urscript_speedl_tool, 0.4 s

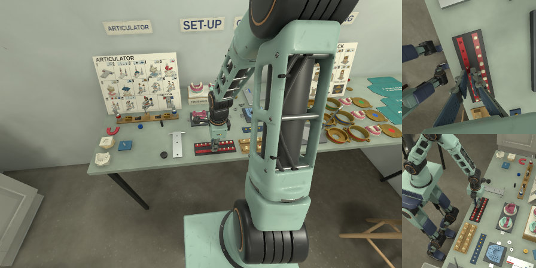R 61 632 419, -1 100 0, -11 -1 99, 11. Base. Camera 674, 0 79 61, 100 0 0

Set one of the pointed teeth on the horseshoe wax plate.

speedl(in_tool([-0.001, 0.000, 0.027, 0.00, 0.00, 0.00]), a=5)
rq_move(235)
set_base([0.000, 0.000, 0.000])
